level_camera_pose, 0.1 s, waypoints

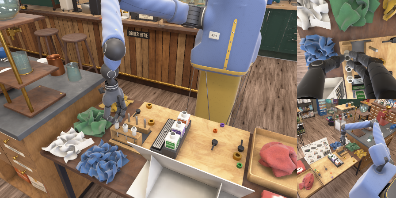R -170 652 793, 0 100 0, 60 0 80, 8, tips 0 -17 176, 15 15 178, -15 12 178. Base. Camera 803, -1 56 83, 100 1 0
R458663448500600500560500580008t500500500i500500500m500500500 B500500500

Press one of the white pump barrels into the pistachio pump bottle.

R458651448500600500561500579000t500505498i500495498m500494498
